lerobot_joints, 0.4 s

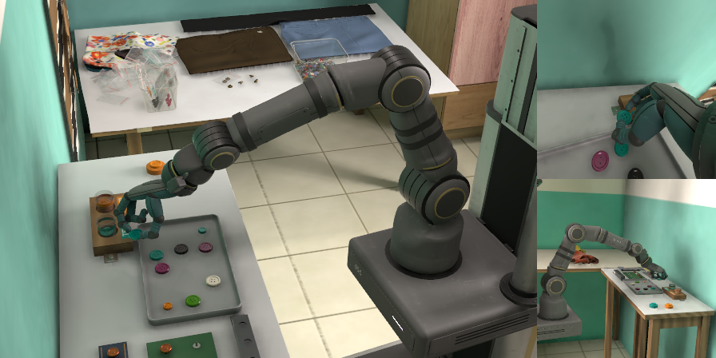R joints -1 16 -9 96 -18 25 68, 605 -63 53, 37 29 -88, 62 -78 0, 11, tips 15 22 91, 15 54 92, 5 37 57. Torso joints 333. Base. Camera 758 931 847, -30 -76 -57, -93 37 0
{"j1.pos": -1.4, "j2.pos": 15.7, "j3.pos": -8.6, "j4.pos": 96.1, "j5.pos": -17.6, "j6.pos": 25.2, "j7.pos": 68.3, "grip.pos": 14, "thumb_x.pos": 14.7, "thumb_y.pos": 21.7, "thumb_z.pos": 91.2, "index_x.pos": 15.0, "index_y.pos": 54.1, "index_z.pos": 91.6, "middle_x.pos": 5.3, "middle_y.pos": 36.7, "middle_z.pos": 56.7, "t1.pos": 332.6, "forward.pos": 0.0, "left.pos": 0.0, "turn_left.pos": 0.0}

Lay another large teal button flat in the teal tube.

{"j1.pos": 14.2, "j2.pos": 26.1, "j3.pos": 0.1, "j4.pos": 80.1, "j5.pos": -8.4, "j6.pos": 28.9, "j7.pos": 52.7, "grip.pos": 0, "thumb_x.pos": 14.7, "thumb_y.pos": 24.7, "thumb_z.pos": 89.2, "index_x.pos": 15.0, "index_y.pos": 49.6, "index_z.pos": 90.1, "middle_x.pos": 5.3, "middle_y.pos": 36.7, "middle_z.pos": 56.1, "t1.pos": 331.8, "forward.pos": -0.1, "left.pos": 0.0, "turn_left.pos": 0.0}
